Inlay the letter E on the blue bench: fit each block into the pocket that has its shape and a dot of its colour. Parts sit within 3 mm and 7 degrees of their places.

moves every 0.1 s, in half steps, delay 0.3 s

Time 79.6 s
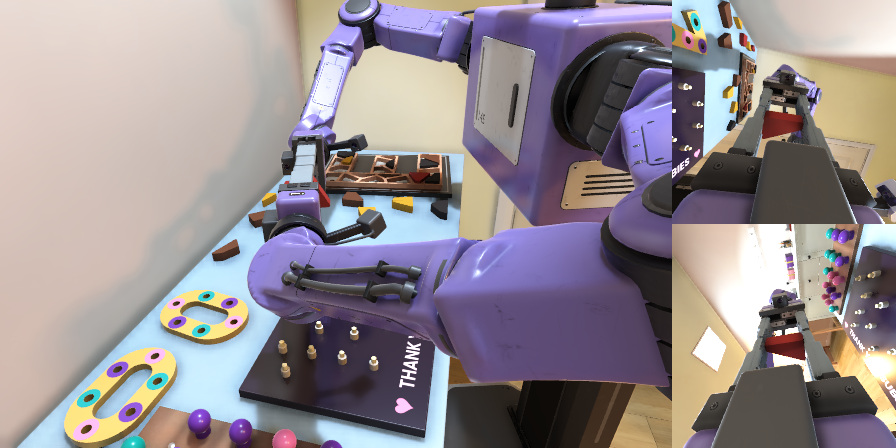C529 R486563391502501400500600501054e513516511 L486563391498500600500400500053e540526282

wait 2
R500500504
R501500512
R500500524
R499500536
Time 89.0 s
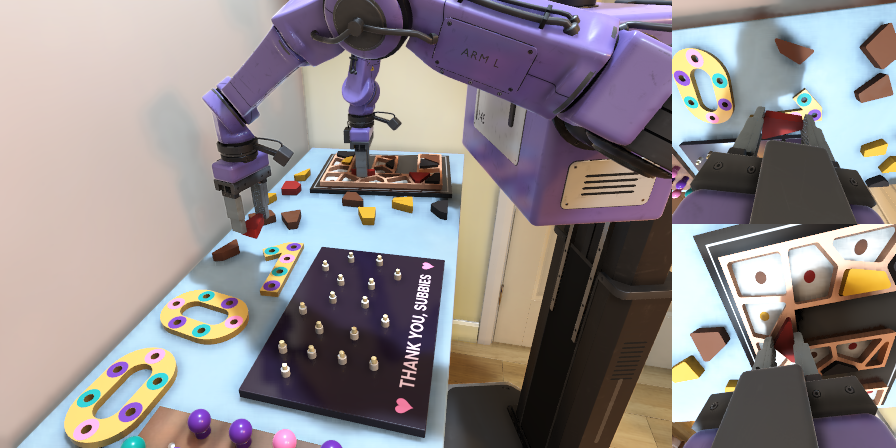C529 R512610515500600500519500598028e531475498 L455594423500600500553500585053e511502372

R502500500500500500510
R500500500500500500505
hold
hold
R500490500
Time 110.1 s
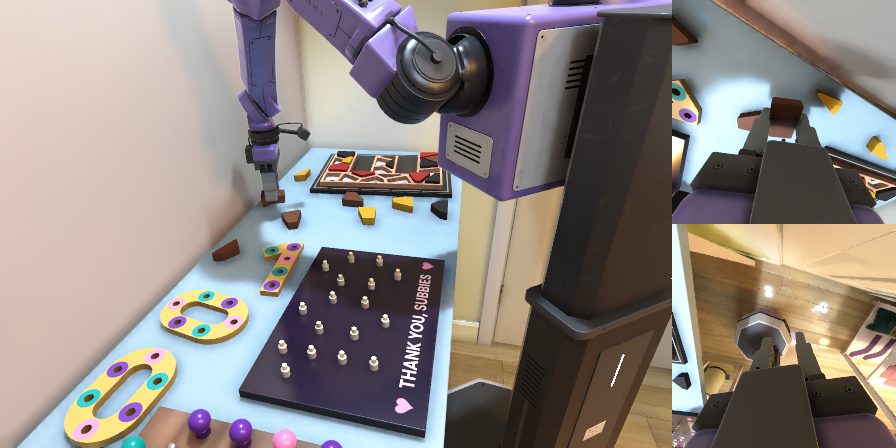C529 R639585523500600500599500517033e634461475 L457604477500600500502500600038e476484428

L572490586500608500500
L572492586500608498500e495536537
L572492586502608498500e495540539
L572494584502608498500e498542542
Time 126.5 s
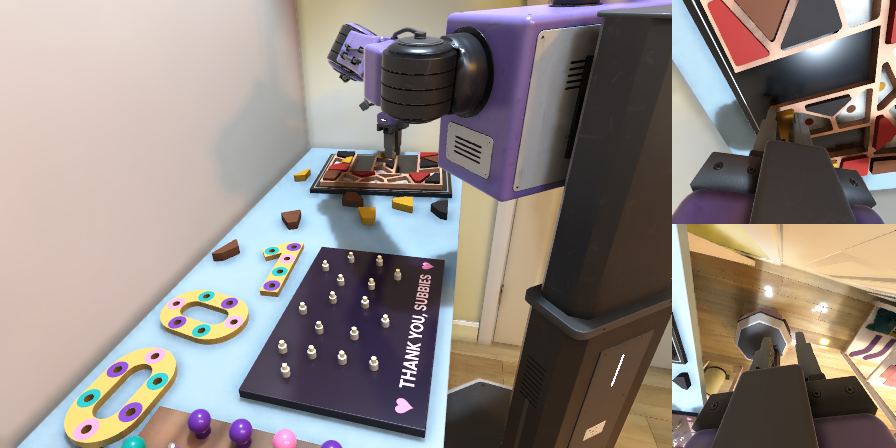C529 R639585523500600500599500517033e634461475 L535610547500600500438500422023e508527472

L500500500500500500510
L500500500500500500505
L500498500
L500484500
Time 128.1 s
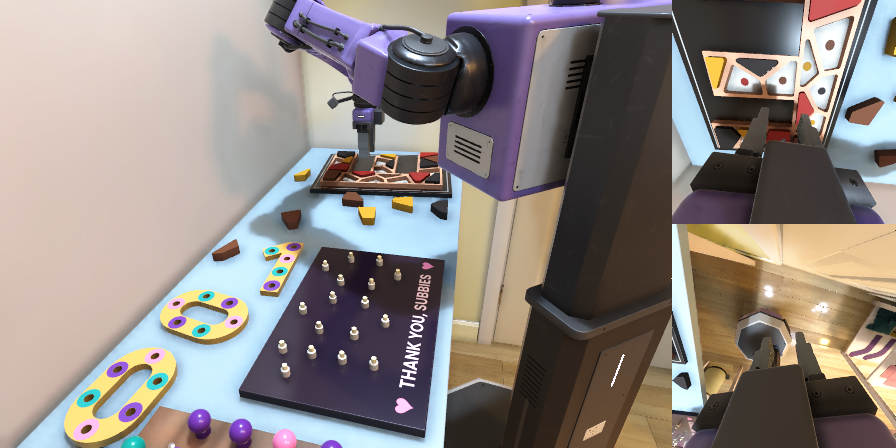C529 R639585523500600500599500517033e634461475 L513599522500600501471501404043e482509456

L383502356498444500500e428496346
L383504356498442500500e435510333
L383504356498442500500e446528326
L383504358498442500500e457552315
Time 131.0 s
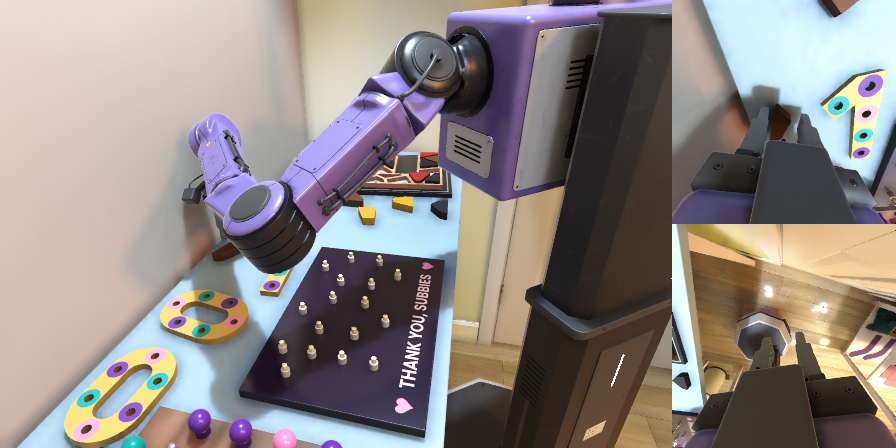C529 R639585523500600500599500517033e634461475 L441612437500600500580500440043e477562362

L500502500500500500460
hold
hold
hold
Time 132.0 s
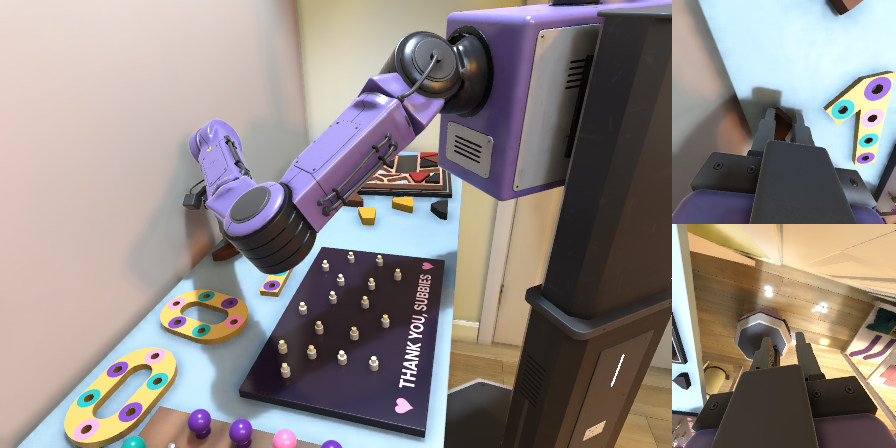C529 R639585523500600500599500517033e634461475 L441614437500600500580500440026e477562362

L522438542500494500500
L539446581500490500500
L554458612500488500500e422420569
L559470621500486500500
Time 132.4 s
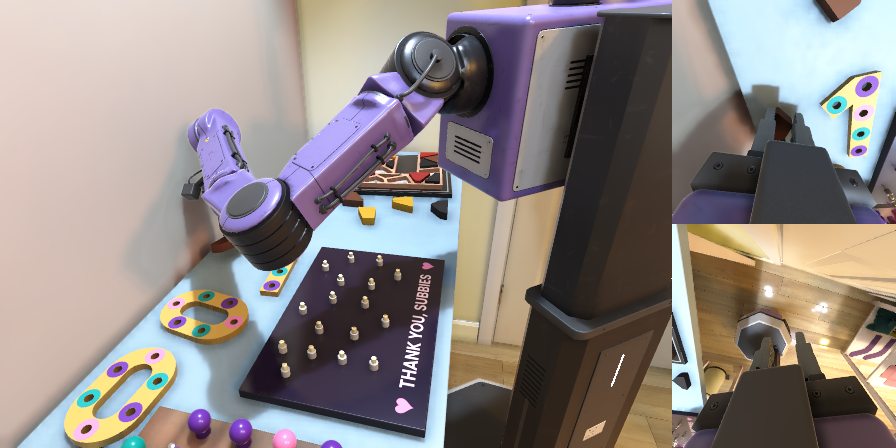C529 R639585523500600500599500517033e634461475 L441608439500600500581500441026e476561362

L559482617502488500500
L552488606502488500500
L550492606502486500500e449294627
L552492612502486500500e472292657
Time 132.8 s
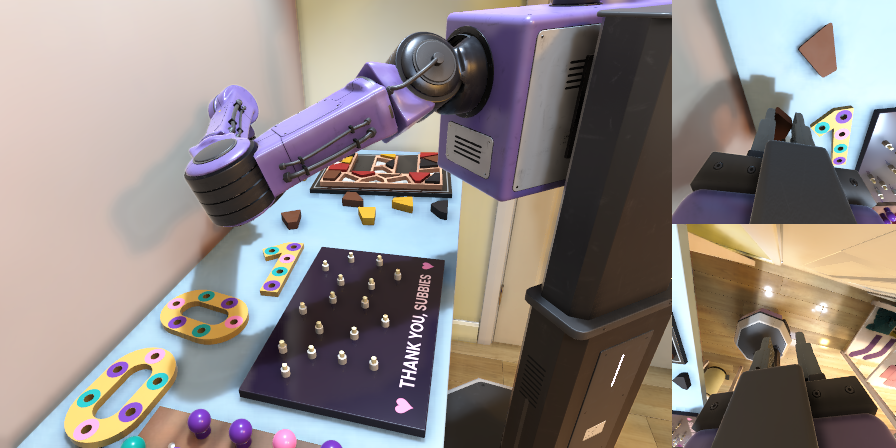C529 R639585523500600500599500517033e634461475 L449602454500600499584500446026e465550370

L559494627502484500500
L571494646502486500500
L578496656502486498500
L583496661504484498500
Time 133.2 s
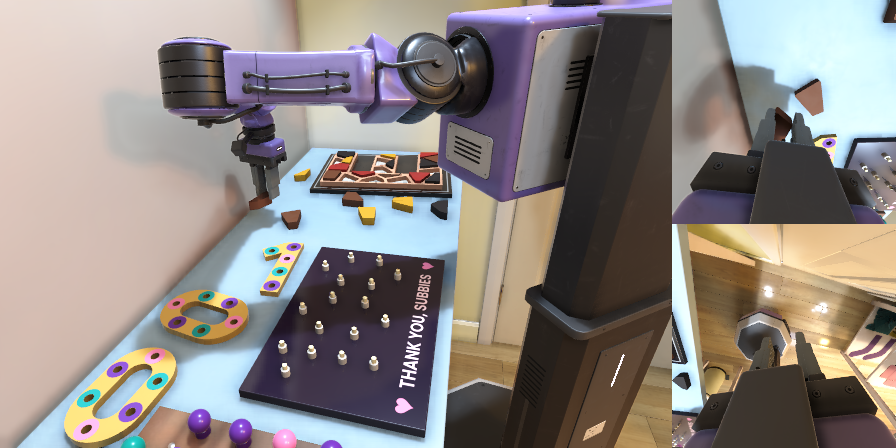C529 R639585523500600500599500517033e633461475 L457600472499600499588500453026e456515394

L583496661504484498500
L585494661504484498500e562494659
L583494661504484500500e569508648
L583492661502484500500e577524642
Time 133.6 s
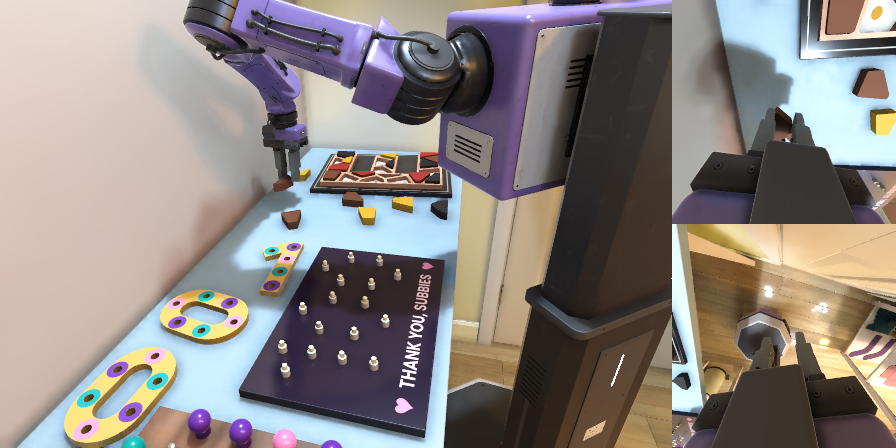C529 R639585523500600500599500517033e634461475 L467600492499600499591500459026e459505416

L581494662502484500500
L581494662502484500500
L578500656504484500500
L573506648504484500500
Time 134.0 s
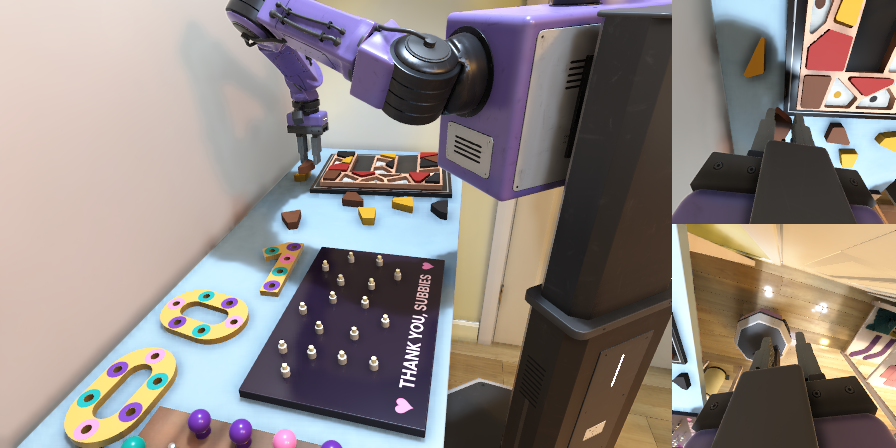C529 R639585523500600500599500517033e634461475 L479599516500600499594500467026e470504440

L563518627504484500500
L551530600502488500500
L534534567502492500500
L519532536
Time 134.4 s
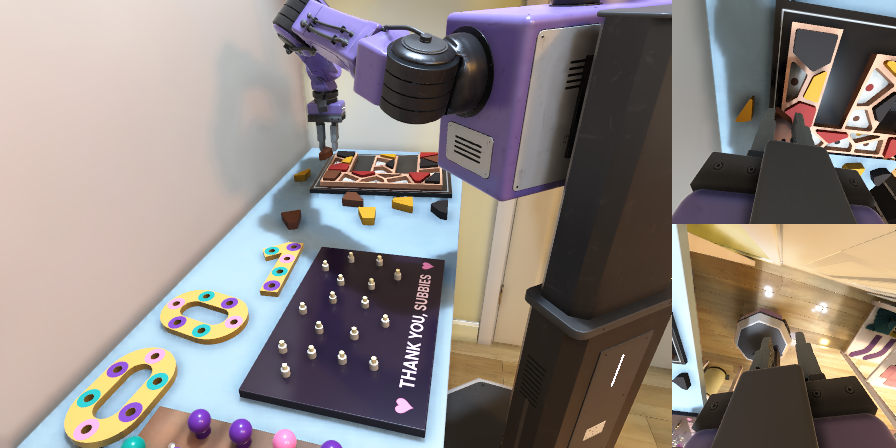C529 R639585523500600500599500517033e634461475 L490599539500600499597500475026e485512459

L507524515
L501514506502498500500
hold
hold
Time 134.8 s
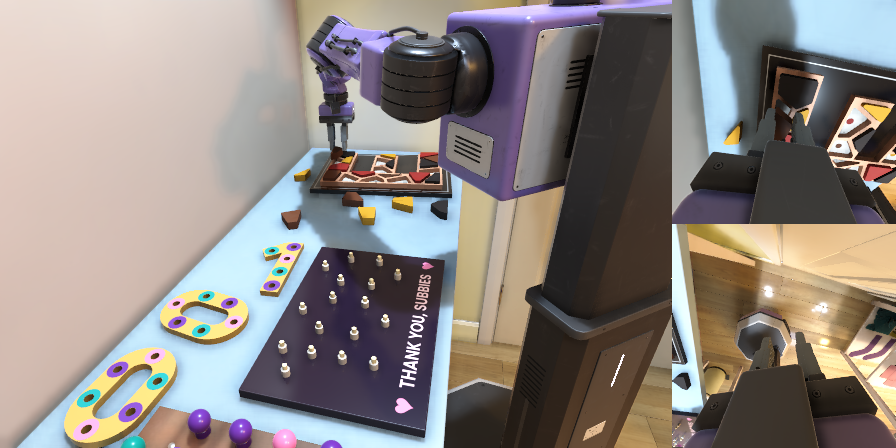C529 R639585523500600500599500517033e634461475 L496604549500600500598500480026e499525469

hold
hold
L500502500
L498506500
L498510500
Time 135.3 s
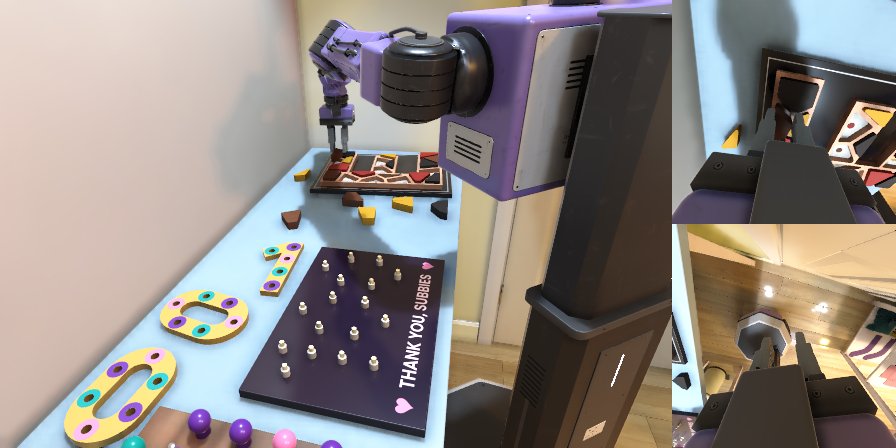C529 R639585523500600500599500517033e634461475 L496605550500600500598500480026e499525469

L498514500
L498516500
L498516500
L500512500
hold
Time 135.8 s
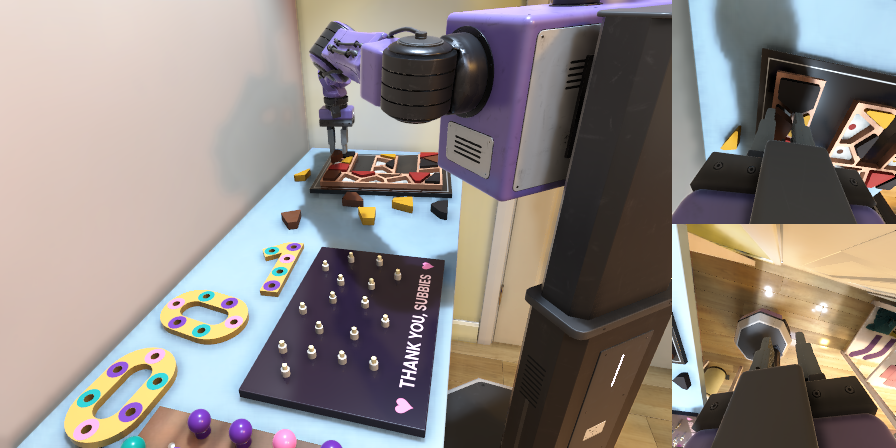C529 R639585523500600500599500517033e634461475 L496606550500600500598500480026e499526470

hold
hold
hold
L500500500500500500510
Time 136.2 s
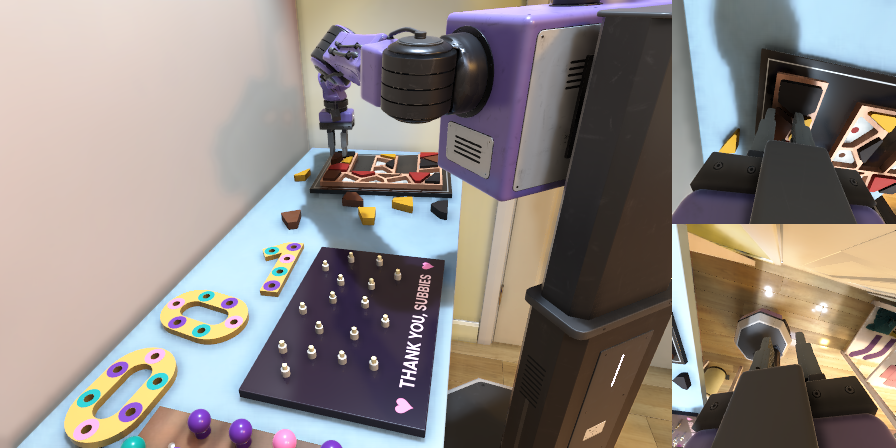C529 R639585523500600500599500517033e634461475 L496608550500600500598500481026e500528470

L500500500500500500505
hold
L500494500
L498484498
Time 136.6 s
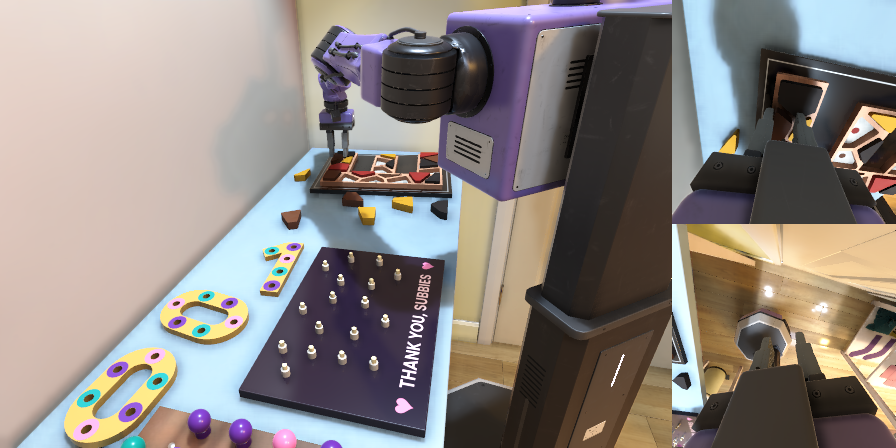C529 R639585523500600500599500517033e634461475 L496608550500600500598500480036e500528470

L485474487500508500500
L465466473500518500500
L435470450500534500500e422450457
L409478430500548500510e402452438
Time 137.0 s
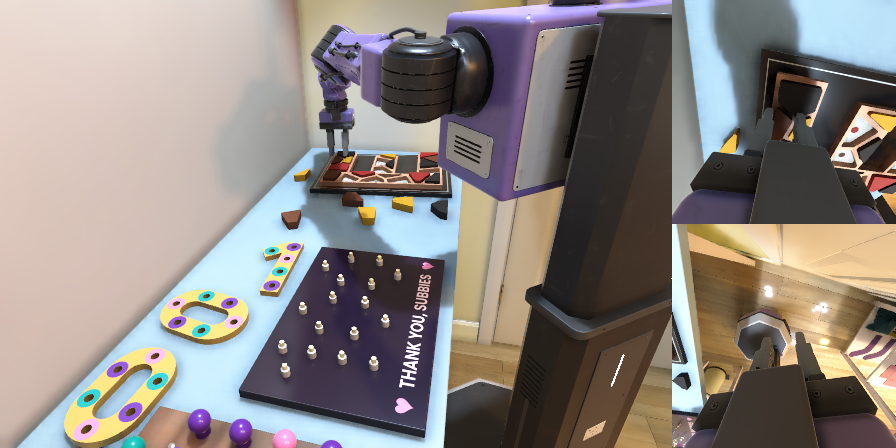C529 R639585523500600500599500517033e634461475 L495607550500600500598500480031e500528470

L394492417500560500500
L390504413500566500500
L405516424500560500500
L424526438500548500500
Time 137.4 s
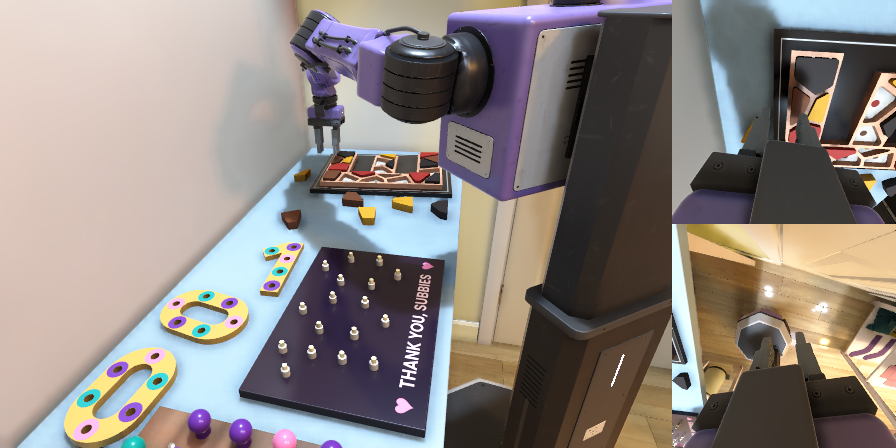C529 R639585523500600500599500517033e634461475 L486603543500600500593500464041e491521465

L450532458498532500500
L472536476498518500500
L489534489
L496528496
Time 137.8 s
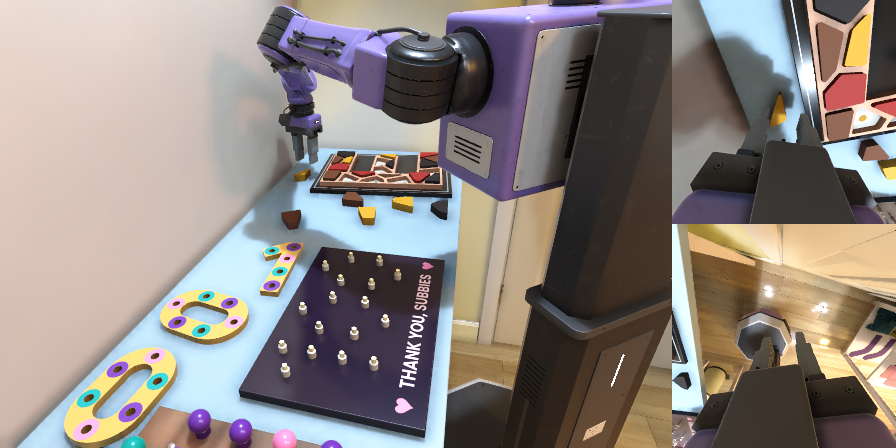C529 R639585523500600500599500517033e634461475 L472605532500600501578501438041e478518455

hold
L500508500
hold
hold
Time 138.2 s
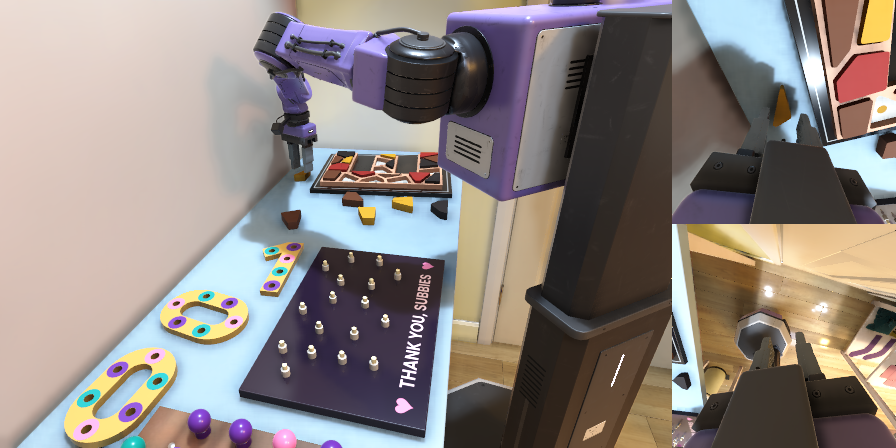C529 R639585523500600500599500517033e634461475 L469610530500600500575500433041e476520453

L500516500500502500500
L500528500500506500500
L500530500
L500520500500504500460
hold
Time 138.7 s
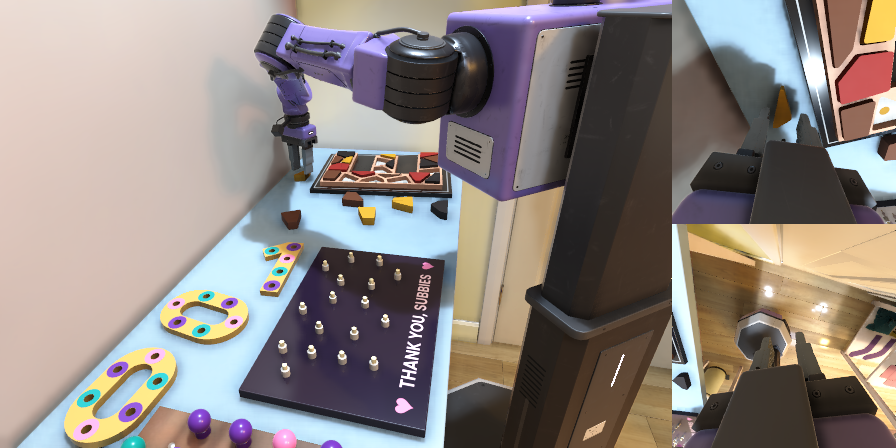C529 R639585523500600500599500517033e634461475 L469611530500600500575500433041e476521454

hold
hold
L500496500
L500476500
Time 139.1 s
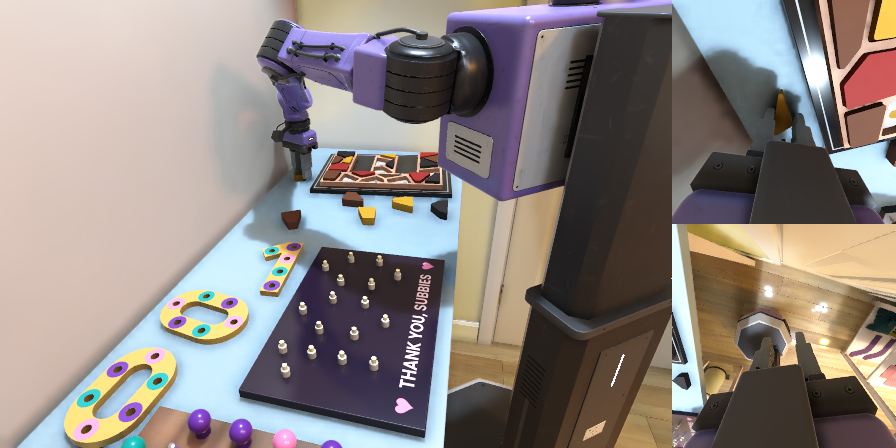C529 R639585523500600500599500517033e634461475 L469615530500600500573500431024e476523454

L504454500500502500500e491476487
L522438494500512500500e486462477
L549436486500526500500
L588442474500544500500
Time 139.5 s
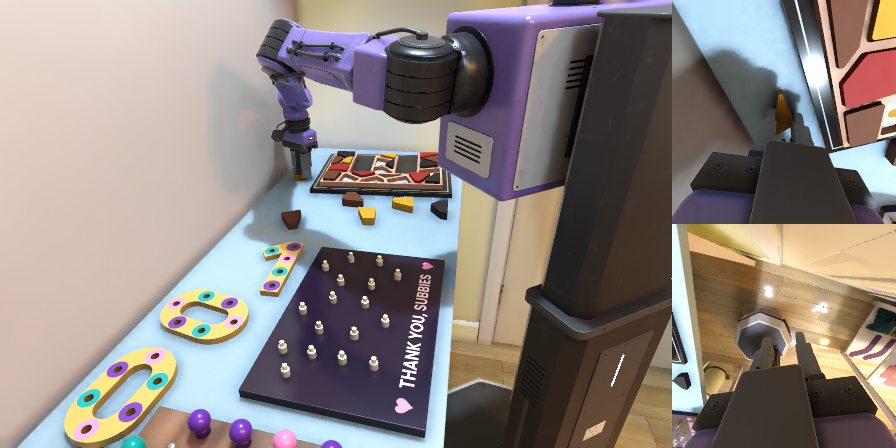C529 R639585523500600500599500517033e634461475 L469614530500600500573500432024e476523454

L621452465500560500500
L649464457500570500500
L662474451498576498500e505462492
L670482451498578498500e512472503
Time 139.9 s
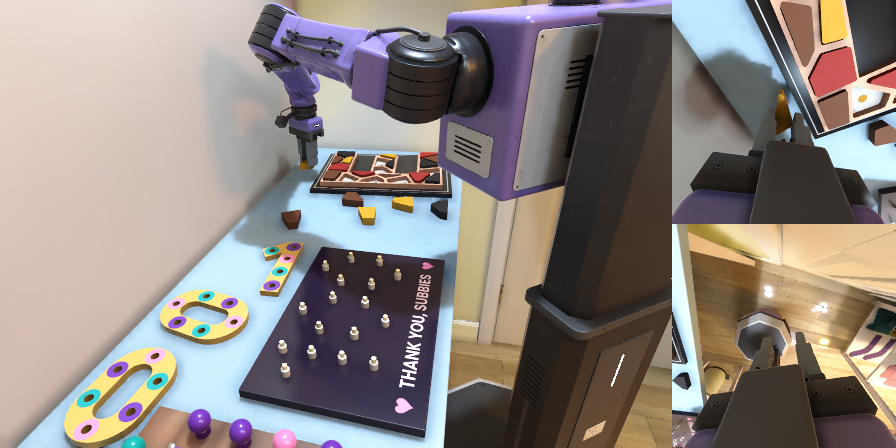C529 R639585523500600500599500517033e634461475 L477605527500600500563501422024e474517451

L672488451498578498500e519480512
L664496451500578500500e526486522
L653506454500576500500e529496528
L623520463500564500500
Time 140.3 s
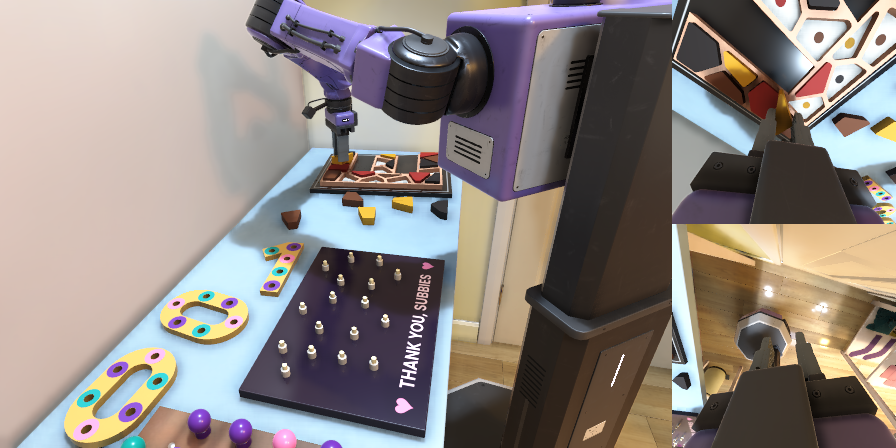C529 R639585523500600500599500517033e634461475 L501600521500600500529500404024e475509449

L592530472500550498500
L557532483500532498500
L529528491
hold
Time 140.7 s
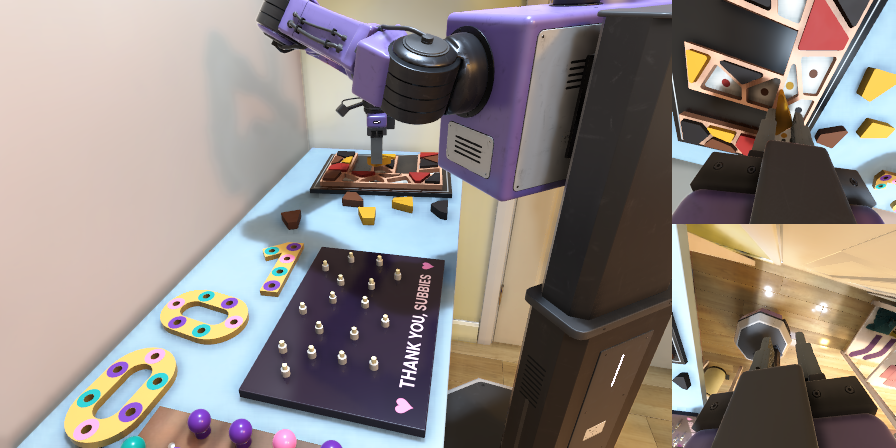C529 R639585523500600500599500517033e634461475 L523601514499600500491500400024e479508453

hold
L500504500
hold
hold
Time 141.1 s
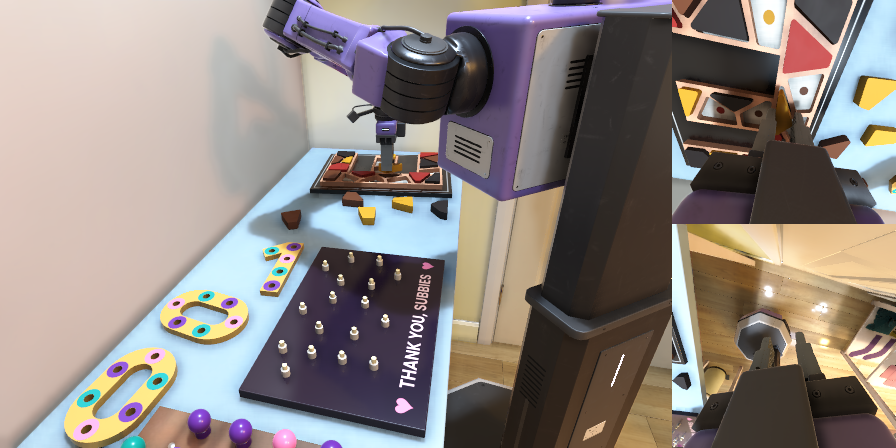C529 R639585523500600500599500517033e634461475 L528605513500600500481500402024e481510456

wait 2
L500504500
L498508500500502500500
L498514500
L498516500
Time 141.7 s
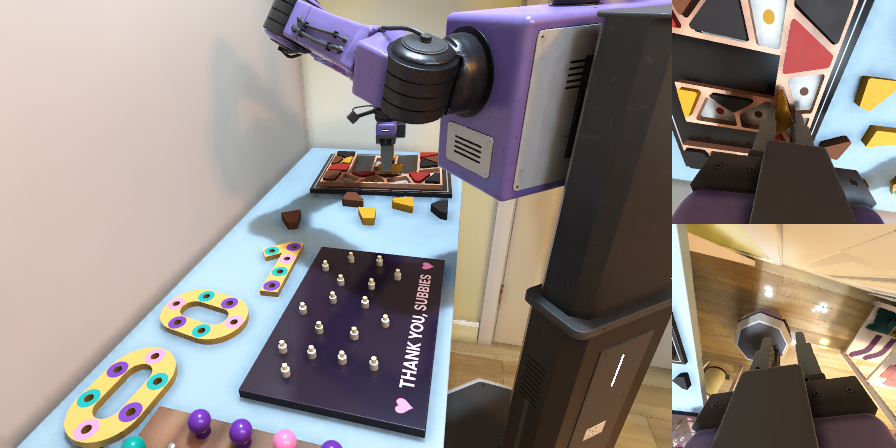C529 R639585523500600500599500517033e634461475 L528606513500600500481500402024e481511456

L498516500
L500516500
L500516498
L500514498
